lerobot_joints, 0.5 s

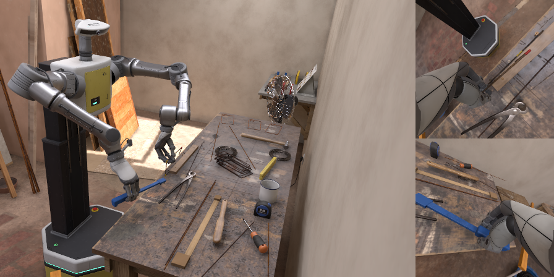R joints 99 88 -123 100 -112 37 -105, 588 -481 101, -1 9 -100, 89 -46 -5, 19, tips 16 34 133, 25 68 137, 7 69 138, -11 70 131. L joints 94 21 -97 74 -76 61 59, 603 -109 82, 61 -20 -77, 78 -5 63, 0, tips 18 -44 134, 25 -55 136, 7 -54 135, -11 -56 131. Torso joints 782. Base. Camera 1161 -1475 865, -25 88 -41, 95 31 9
{"right_j1.pos": 98.7, "right_j2.pos": 88.4, "right_j3.pos": -123.1, "right_j4.pos": 99.8, "right_j5.pos": -111.8, "right_j6.pos": 36.9, "right_j7.pos": -105.0, "right_grip.pos": 18, "right_thumb_x.pos": 15.9, "right_thumb_y.pos": 33.7, "right_thumb_z.pos": 133.0, "right_index_x.pos": 25.1, "right_index_y.pos": 67.6, "right_index_z.pos": 136.8, "right_middle_x.pos": 7.0, "right_middle_y.pos": 69.2, "right_middle_z.pos": 138.5, "right_ring_x.pos": -10.8, "right_ring_y.pos": 70.5, "right_ring_z.pos": 130.7, "left_j1.pos": 94.4, "left_j2.pos": 20.6, "left_j3.pos": -97.1, "left_j4.pos": 74.4, "left_j5.pos": -76.0, "left_j6.pos": 60.6, "left_j7.pos": 58.8, "left_grip.pos": 0, "left_thumb_x.pos": 17.6, "left_thumb_y.pos": -44.3, "left_thumb_z.pos": 133.6, "left_index_x.pos": 25.0, "left_index_y.pos": -55.5, "left_index_z.pos": 135.8, "left_middle_x.pos": 6.5, "left_middle_y.pos": -53.8, "left_middle_z.pos": 134.8, "left_ring_x.pos": -10.9, "left_ring_y.pos": -55.6, "left_ring_z.pos": 131.2, "t1.pos": 781.9, "forward.pos": 0.0, "left.pos": 0.0, "turn_left.pos": 0.0}

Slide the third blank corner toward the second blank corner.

{"right_j1.pos": 98.8, "right_j2.pos": 88.5, "right_j3.pos": -123.1, "right_j4.pos": 99.9, "right_j5.pos": -111.8, "right_j6.pos": 37.0, "right_j7.pos": -105.0, "right_grip.pos": 3, "right_thumb_x.pos": 23.9, "right_thumb_y.pos": 53.8, "right_thumb_z.pos": 126.0, "right_index_x.pos": 22.3, "right_index_y.pos": 51.5, "right_index_z.pos": 130.9, "right_middle_x.pos": 6.3, "right_middle_y.pos": 63.1, "right_middle_z.pos": 136.4, "right_ring_x.pos": -10.8, "right_ring_y.pos": 66.5, "right_ring_z.pos": 129.7, "left_j1.pos": 95.2, "left_j2.pos": 11.5, "left_j3.pos": -95.9, "left_j4.pos": 64.1, "left_j5.pos": -74.3, "left_j6.pos": 62.5, "left_j7.pos": 57.8, "left_grip.pos": 0, "left_thumb_x.pos": 17.7, "left_thumb_y.pos": -48.0, "left_thumb_z.pos": 132.8, "left_index_x.pos": 24.4, "left_index_y.pos": -51.9, "left_index_z.pos": 135.0, "left_middle_x.pos": 6.6, "left_middle_y.pos": -53.4, "left_middle_z.pos": 134.0, "left_ring_x.pos": -10.9, "left_ring_y.pos": -55.8, "left_ring_z.pos": 131.3, "t1.pos": 781.9, "forward.pos": 0.1, "left.pos": 0.1, "turn_left.pos": 0.0}
